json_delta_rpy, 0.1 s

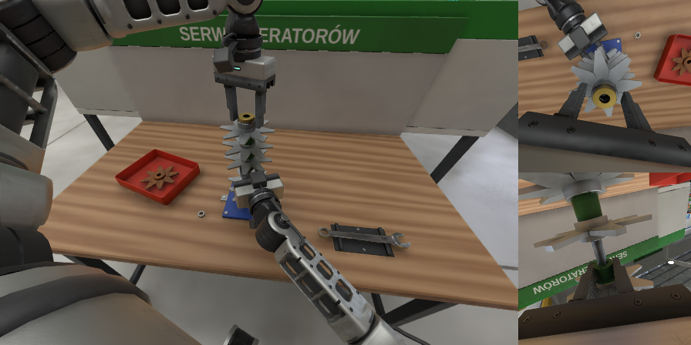R 456 242 155, 73 68 -1, -68 73 0, 26. L 455 241 294, 0 0 -100, 5 100 0, 56. Base. Head 27 43. Camera 115 38 498, 65 33 -68, 45 -89 0

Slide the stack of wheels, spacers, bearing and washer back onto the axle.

{"right": {"grip": 0.15}, "left": {"position": {"x": -0.3, "y": -0.1, "z": -0.4}}}
